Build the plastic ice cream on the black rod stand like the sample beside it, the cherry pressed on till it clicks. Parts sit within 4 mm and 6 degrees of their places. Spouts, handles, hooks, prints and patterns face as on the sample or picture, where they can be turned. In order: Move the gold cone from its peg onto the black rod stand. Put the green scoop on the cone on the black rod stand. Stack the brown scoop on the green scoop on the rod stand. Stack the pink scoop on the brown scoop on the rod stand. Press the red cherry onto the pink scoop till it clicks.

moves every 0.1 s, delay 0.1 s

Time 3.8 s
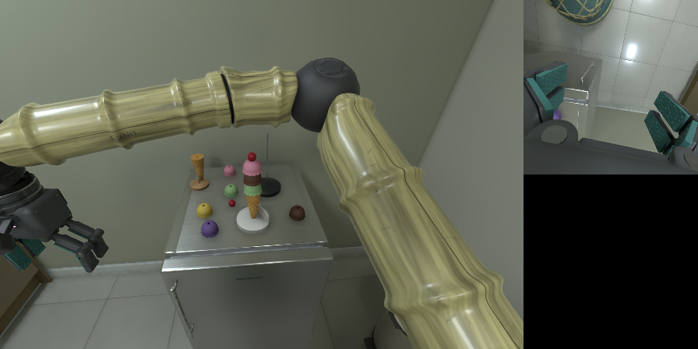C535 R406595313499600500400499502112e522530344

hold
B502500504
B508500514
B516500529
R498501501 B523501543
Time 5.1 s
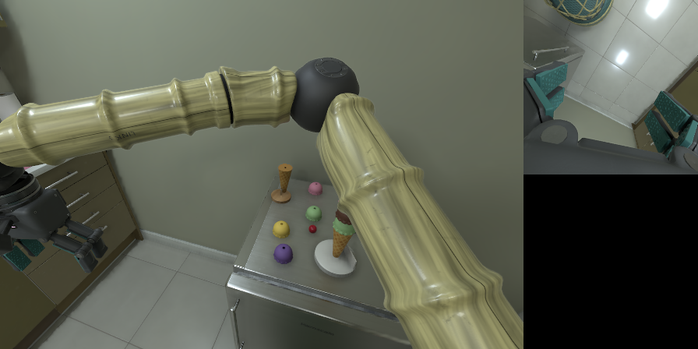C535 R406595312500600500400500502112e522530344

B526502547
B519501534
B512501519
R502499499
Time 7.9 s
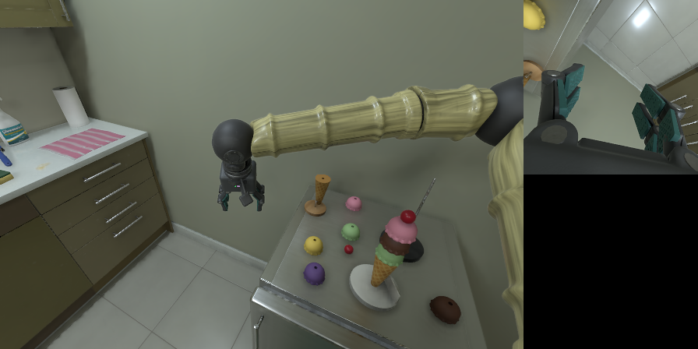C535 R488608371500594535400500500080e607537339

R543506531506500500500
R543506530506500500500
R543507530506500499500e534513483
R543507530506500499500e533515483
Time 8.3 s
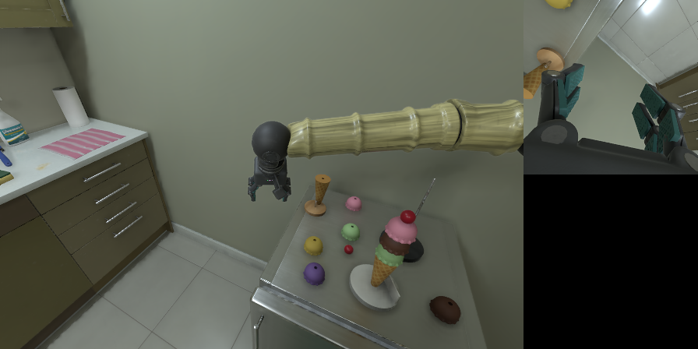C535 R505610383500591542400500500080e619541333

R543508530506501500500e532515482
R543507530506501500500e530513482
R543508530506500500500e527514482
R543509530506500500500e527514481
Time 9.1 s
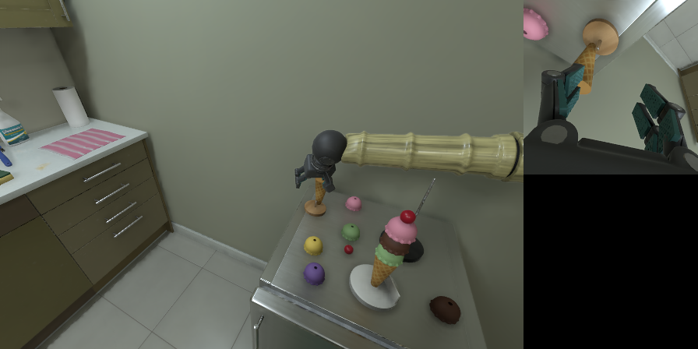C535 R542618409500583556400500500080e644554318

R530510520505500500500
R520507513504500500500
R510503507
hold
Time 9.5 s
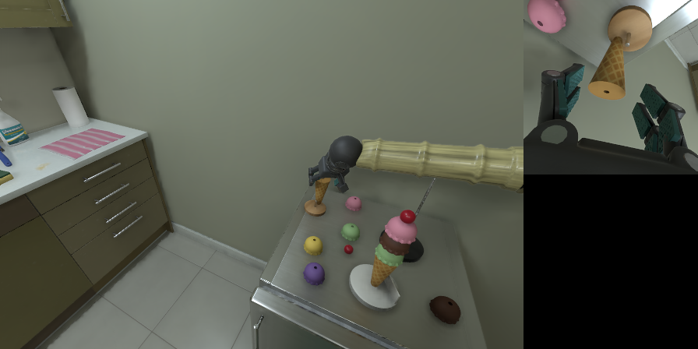C535 R554622417500579561400500500080e650559313

hold
hold
R499508501
R499517504
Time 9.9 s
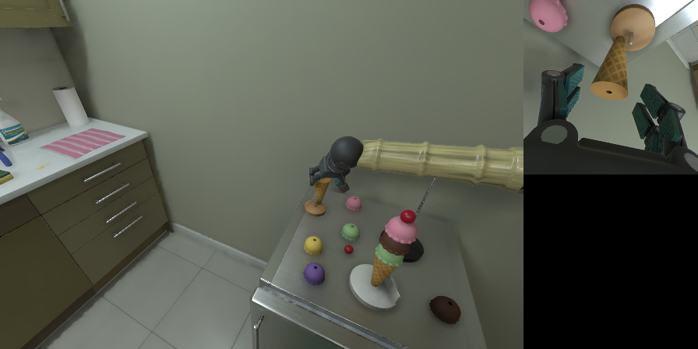C535 R554623418500579562400500500080e650559313

R499521509
R500518512501500500500
R500512510e497509506
R499506505
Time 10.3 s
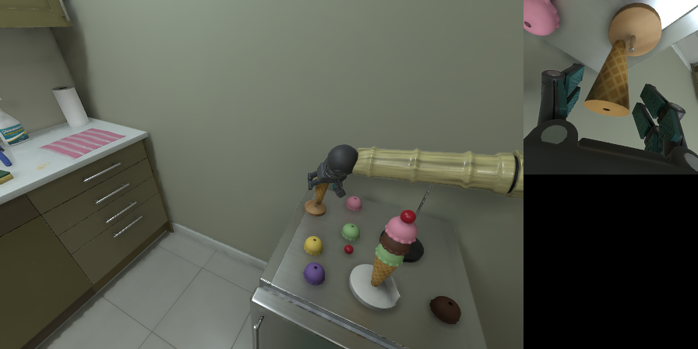C535 R554631422500579562400500500080e648562316

R499502502
hold
R500499500
R500499500500500500472
hold
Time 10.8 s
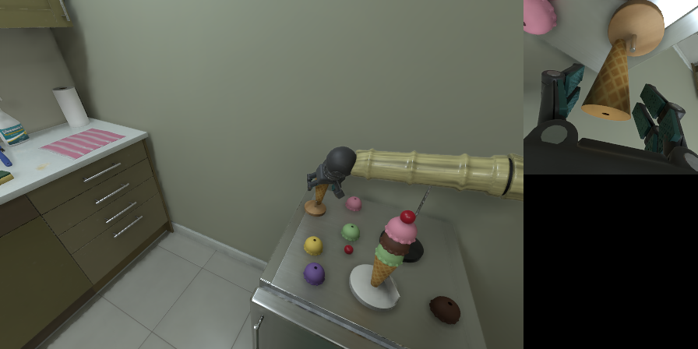C535 R554632422500578562400500500080e648563316

hold
hold
hold
hold
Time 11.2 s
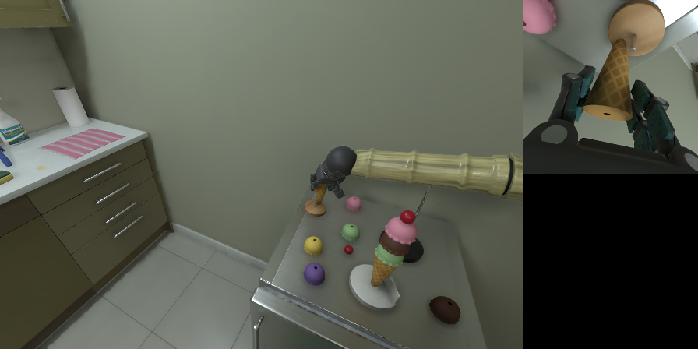C535 R554632423500578562400500500054e648563316

R500494499
R500484499
R501471498
R503463496500499500500e505487490
R510460491500498500500e512488482
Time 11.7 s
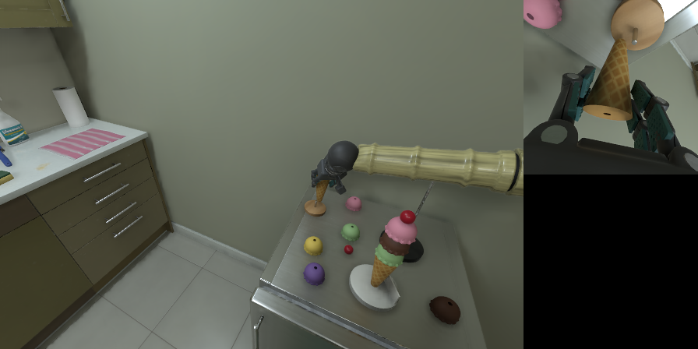C535 R554623422500578562400500500054e649559314

R520462482499497500500e519490473
R528462476500497500500e524492465
R531465474500498500500e526497462
R531468473499498500500
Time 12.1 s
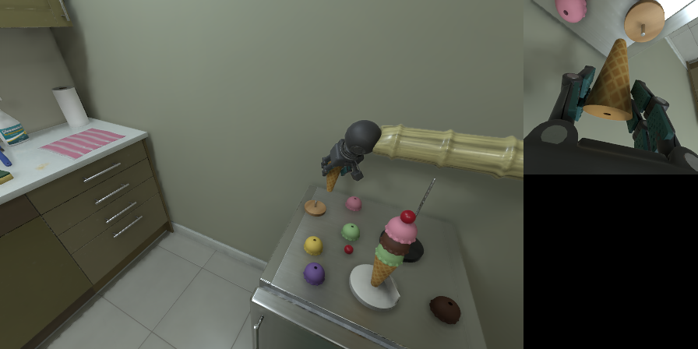C535 R564607414498578562400500496054e659555300

R531469473499498500500
R532468473500498500500
R532467473500498499500
R531467473
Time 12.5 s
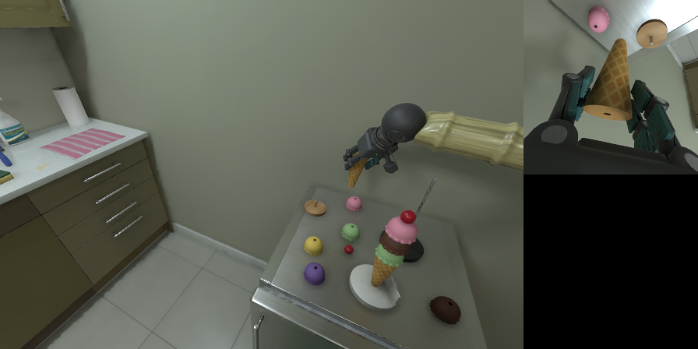C535 R577593403496578562400500493054e668556283

R530467474499498500500
R530466474
R531465474500498500500
R530466474500498499500
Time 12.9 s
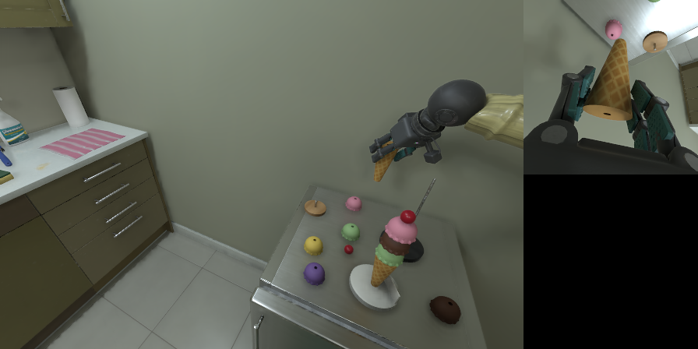C535 R591579391494578562400500490054e675558268

R531467474499498499500
R532470473499498500500
R533475472500498500500
R529482475
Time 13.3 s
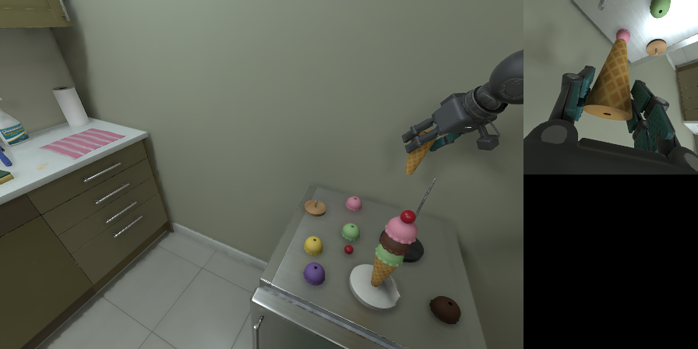C535 R604565380492578561401500487054e679563254

R522488482
R513494490499499500500
R504498496
hold
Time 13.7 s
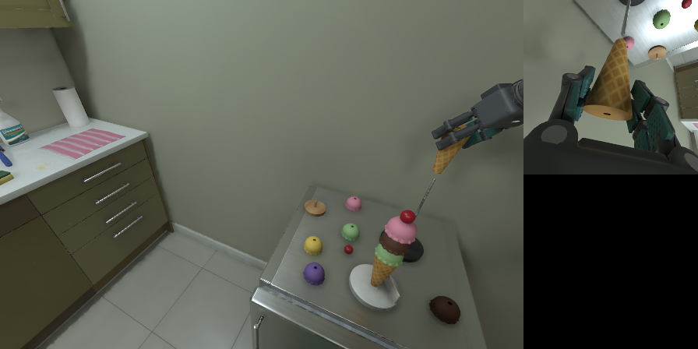C535 R613561373490579561401500485054e681567249

R499500500500501499500
hold
hold
R499506499
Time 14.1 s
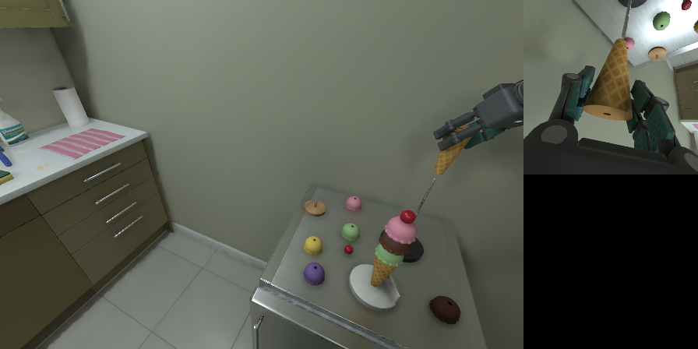C535 R613561373492579561401500486054e681567249

R498514499501500501500
R499515499
R499512500
R499513500
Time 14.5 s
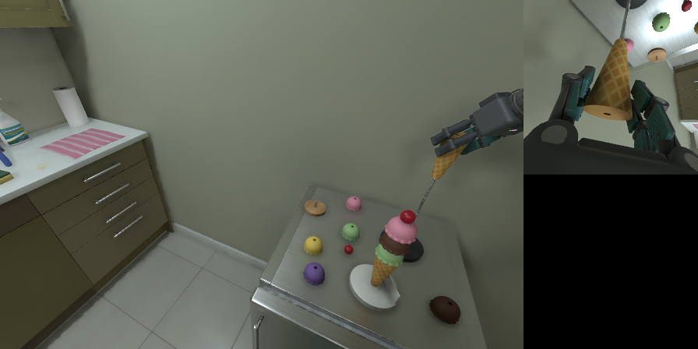C535 R613566373491578562401500486054e681569247

R498518500
R499528500
R500538500
R500544500
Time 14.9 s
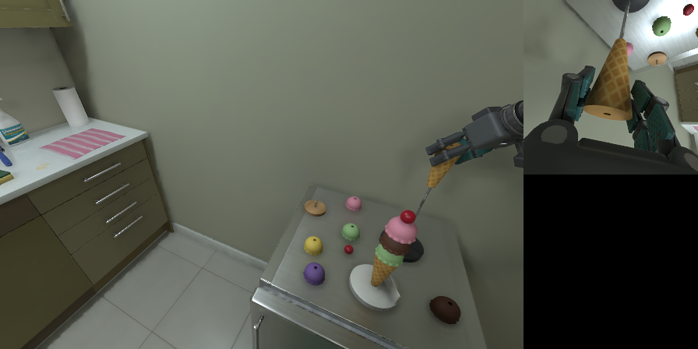C535 R613574373491578562401500486054e682572245

R499546499
R499546499
R499546499
R500546500
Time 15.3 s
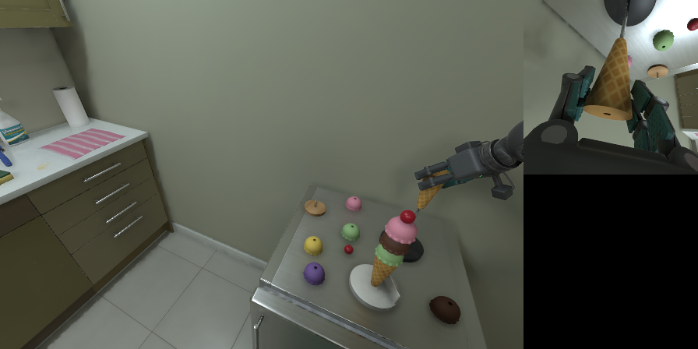C535 R613594373491578562401500486054e683578241

R499546500
R499545499
R499545499
R499541499
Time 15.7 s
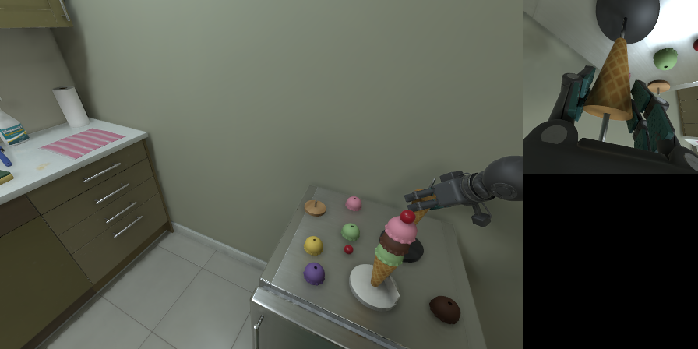C535 R613616373491578562401500486054e683583237

R499534500500499500500
R500523500
R500512500500500500526
R499504499
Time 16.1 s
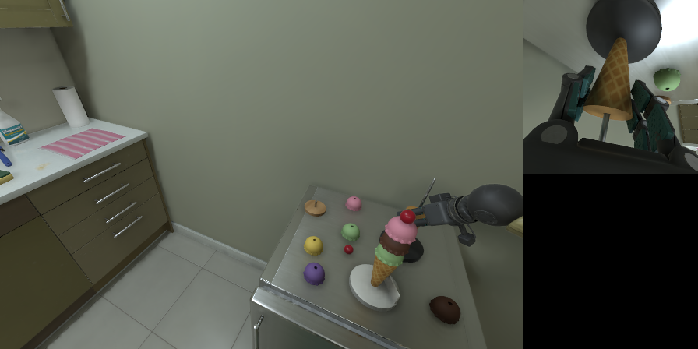C535 R613629373490578562401500485054e683585236

hold
hold
R500500500
hold
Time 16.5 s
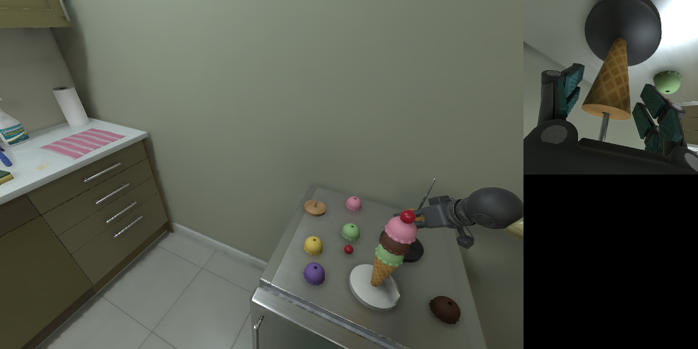C535 R613630373491578562401500485080e683585236

hold
hold
R500493492
R502485483
R502476473
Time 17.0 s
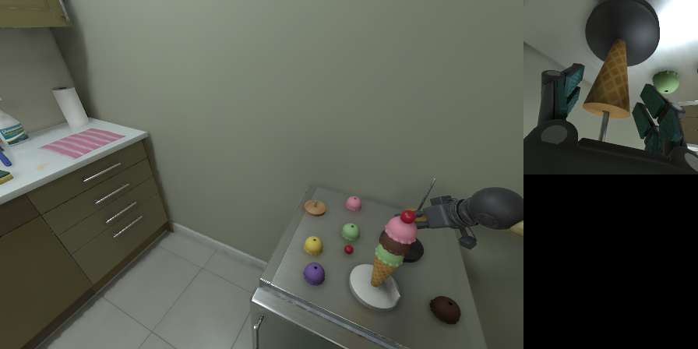C535 R613627369491578562401500486080e683587232

R498469467500499500500e500511472
R490466469500495500500
R481466476500491500497
R471470491500488500497
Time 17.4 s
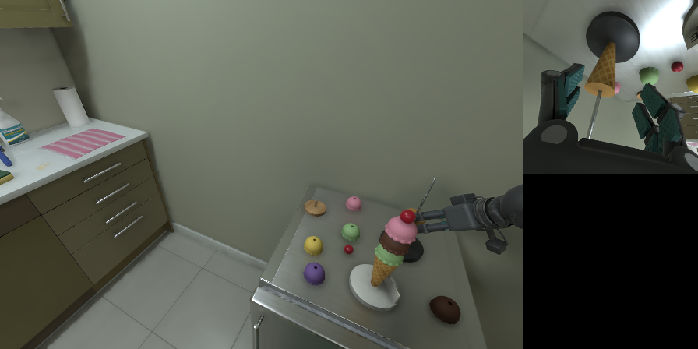C535 R610613357487578562402500479077e683590223

R464478505500488500500
R460489520501488500500
R460499529501488500500
R463511532500489500500
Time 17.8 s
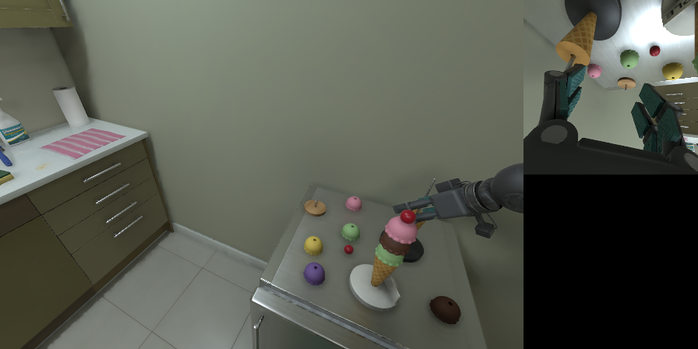C535 R594608363476577559407501462077e683582238

R467522532501490501500
R473532528501491501500
R479539522501491501500
R486544515501492500500
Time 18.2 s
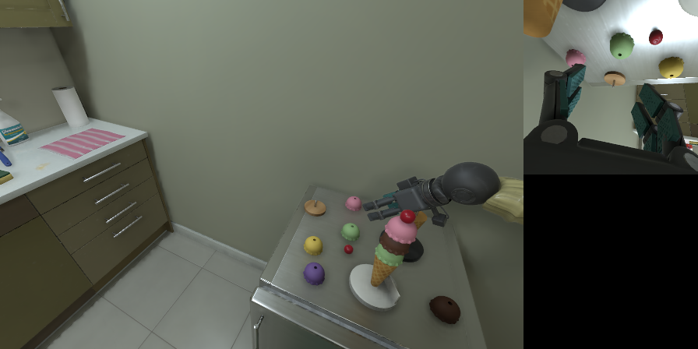C535 R583618374469577556413500451077e681576251

R491545508501494500500
R495536502501496501500
R498524499
R500512499500499500500
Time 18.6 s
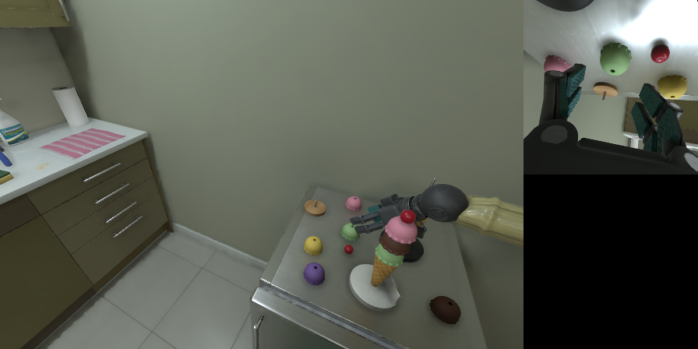C535 R579636377464576554417500444077e680577258

hold
hold
hold
R497507504
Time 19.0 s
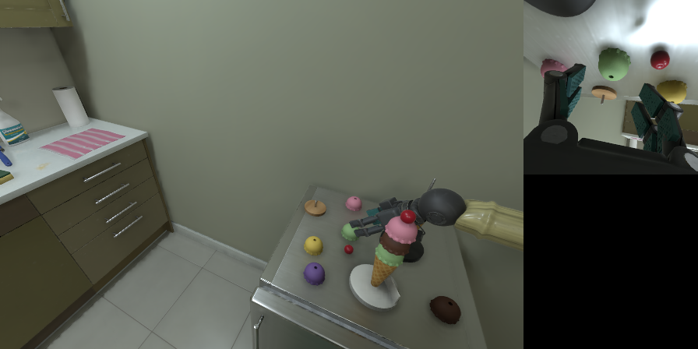C535 R580637377464576553417500444077e680577258

R493515509e498502513
R490523514
R489526516501500500500
R490524514
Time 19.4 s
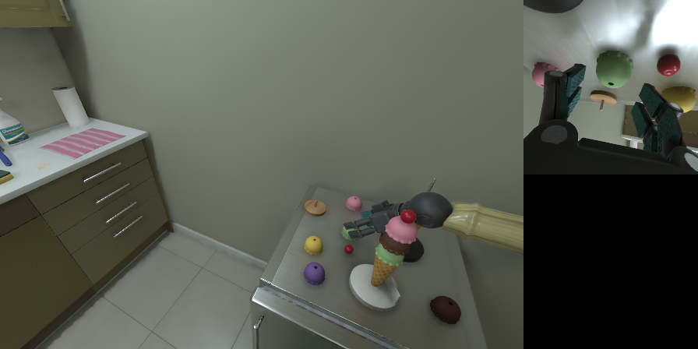C535 R576645383464576553417500443077e678577266

R492519511
R494512507
R496506504
hold
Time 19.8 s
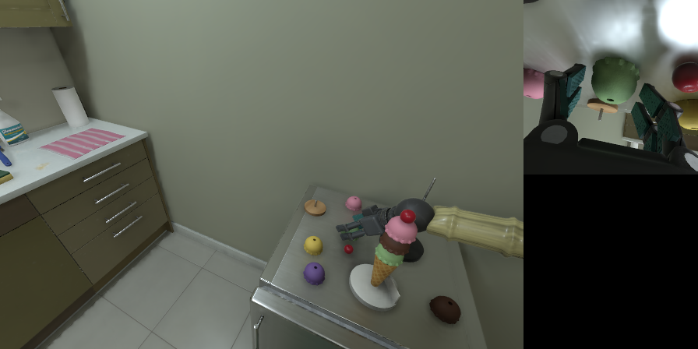C535 R574651386463576554417500444077e676577271

hold
R500500500500500500479
hold
hold
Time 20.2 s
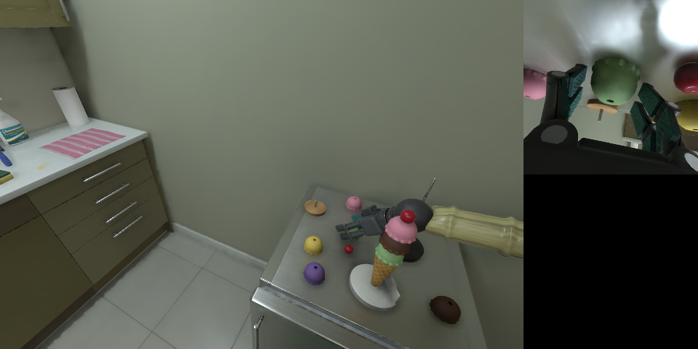C535 R574652386463576554417500444065e676577272

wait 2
R499500499500500500497
R499500499500500500497
R500500500500500500497
hold
R500499500
R499497500e500499500
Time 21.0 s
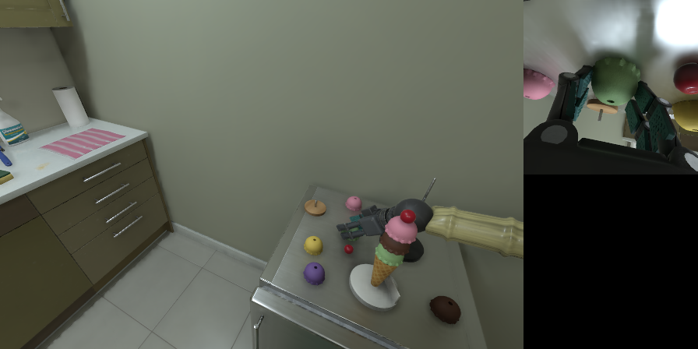C535 R574652386463576554417500443059e676577272

R499492500e500495500
R499487500e500488501
R499482500e500482501
R499478500e500477501
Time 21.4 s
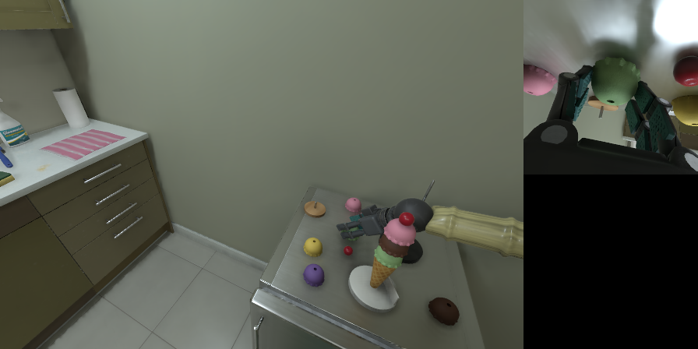C535 R574652386463576554417500444059e676578272

R500475499e500474500
R500471499e500474499
R499468500e500474499
R499474500e500477500
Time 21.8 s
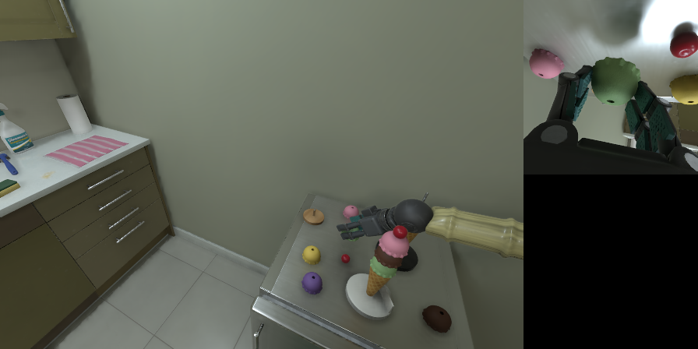C535 R574651386463576554417500444059e676576272

R499477500e500478501
R499477500e500478500
R499478500e500478501
R499479499e500479501
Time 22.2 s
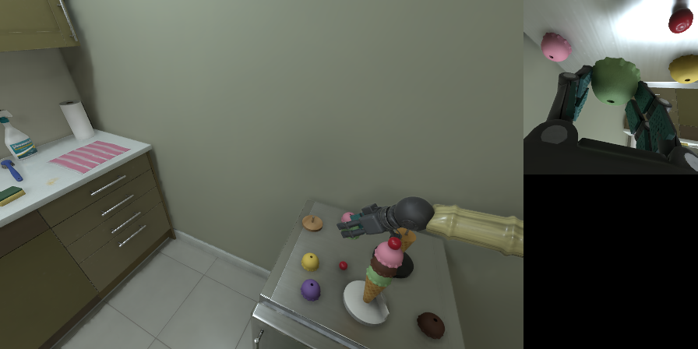C535 R574650386463576554417500444059e676577272

R499478500e500478500
R500479500e500480500
R500479500e500480500
R500477499e500477500
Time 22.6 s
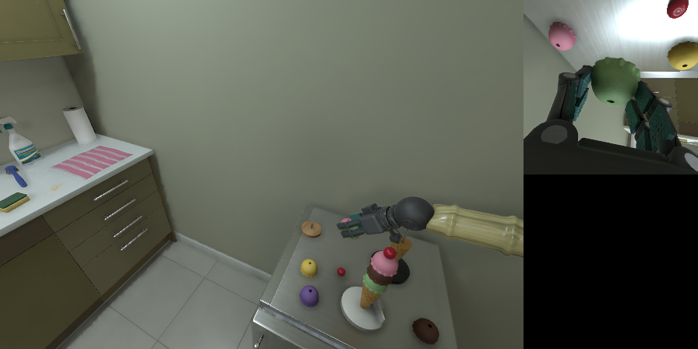C535 R574650386463576554417500444059e676576272

R499477499e500477501
R499477500e500477501
R499477500e500477501
R499477500e500477501
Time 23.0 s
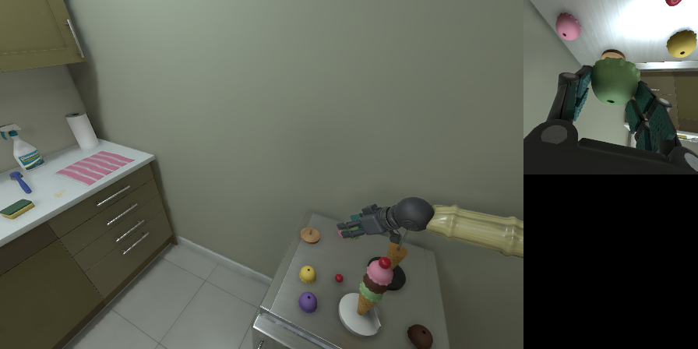C535 R574650386463576554417500444059e676576272

R499476500e500477500
R499478500e500479500
R499481499e500481500
R500486499e500481502
